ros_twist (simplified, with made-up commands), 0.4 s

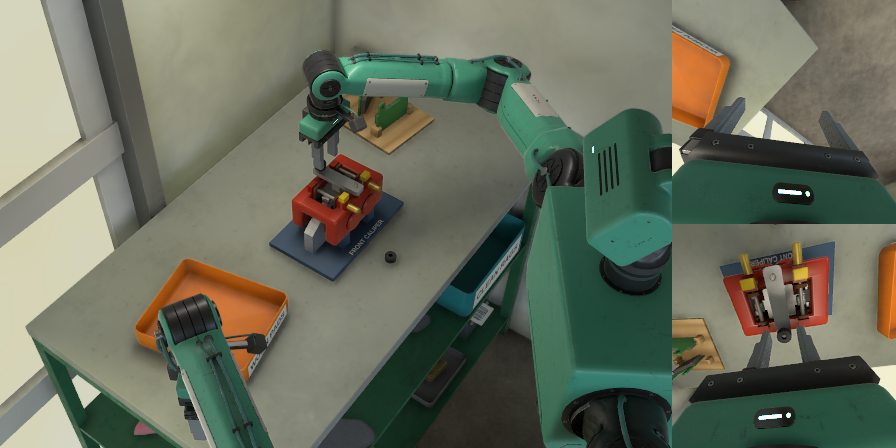R 503 -531 197, 0 0 -100, 53 85 0, 37. L 653 45 202, 0 0 -100, 0 100 0, 110. Base. Camera 403 741 1415, 4 -67 -74, -100 -6 0

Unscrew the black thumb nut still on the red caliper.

right_twist: {linear: {x: 0.024, y: -0.021, z: -0.001}, angular: {x: 0.00, y: 0.00, z: 0.00}}
right_gripper: {position: 0.037}
left_twist: {linear: {x: -0.001, y: 0.001, z: 0.001}, angular: {x: 0.00, y: 0.00, z: 0.00}}
left_gripper: {position: 0.110}
cmd_vel: {linear: {x: 0.000, y: 0.000}, angular: {z: 0.000}}
